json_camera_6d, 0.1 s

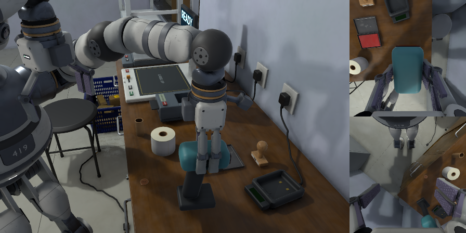R -235 -23 573, 1 84 55, 54 -47 70, 120. L 62 80 586, 0 83 56, 12 56 -82, 61. Camera 601, -1 -84 -55
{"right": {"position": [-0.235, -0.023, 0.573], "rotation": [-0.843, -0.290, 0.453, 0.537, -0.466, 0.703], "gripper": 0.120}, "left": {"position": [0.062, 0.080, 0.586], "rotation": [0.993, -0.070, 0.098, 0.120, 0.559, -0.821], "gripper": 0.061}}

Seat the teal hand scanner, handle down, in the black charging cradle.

{"right": {"position": [-0.235, -0.023, 0.573], "rotation": [-0.843, -0.290, 0.452, 0.537, -0.466, 0.703], "gripper": 0.120}, "left": {"position": [0.073, 0.067, 0.590], "rotation": [0.906, -0.246, 0.345, 0.423, 0.515, -0.746], "gripper": 0.052}}
